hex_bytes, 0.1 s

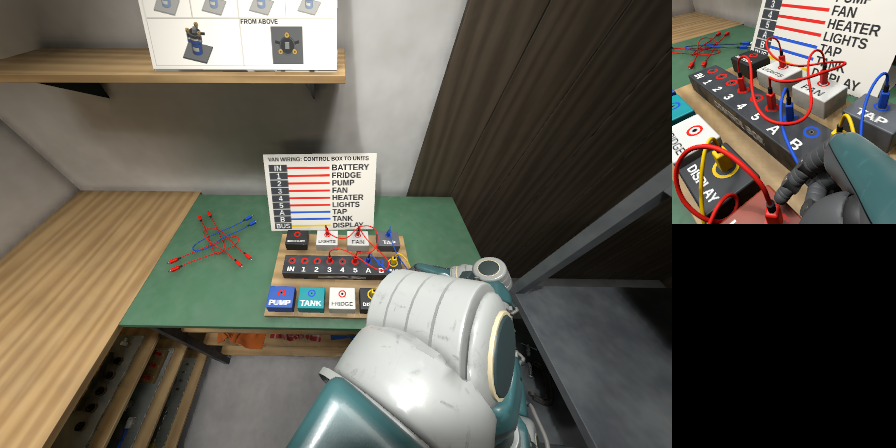R 212 639 287, -56 76 -32, -49 1 87, 10, tips 15 29 124, 17 65 125, 7 42 71, -10 40 64, -21 39 57. Base. Head -54 49. Camera 1521, 0 76 65, 100 0 0

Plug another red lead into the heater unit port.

8567F17157FA75B7FCDB180680E7FC8057F17F6800800800800800800800800800800800800800800
